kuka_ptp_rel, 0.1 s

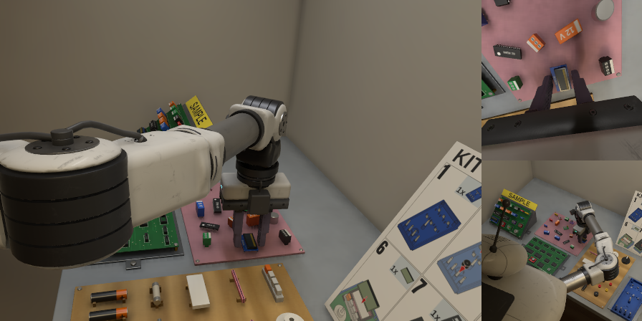R joints 49 97 -95 92 -83 85 -33, 789 -29 872, 0 0 -100, 97 -25 0, 33. Torso joints 605. Camera 496 -552 1293, 41 81 -41, 91 -42 7

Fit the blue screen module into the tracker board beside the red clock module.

PTP_REL {A1 -0.02, A2 -0.17, A3 0.05, A4 -0.31, A5 0.26, A6 0.09, A7 -0.03}
GRIP(0.0)
